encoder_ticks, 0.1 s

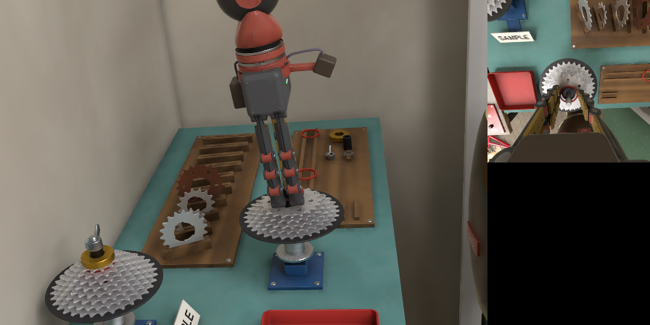R joints -5 -12 65 85 1 47 9, 472 41 144, -9 0 -100, -9 -100 1, 40. Torso joints 255. Base. Camera 446 867 577, 9 -90 -43, -99 -4 -12
1993,1908,2786,3016,2056,2584,2156,40,255,0,0,2048

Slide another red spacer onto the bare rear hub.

1987,1864,2808,3053,2043,2513,2172,35,255,0,0,2048
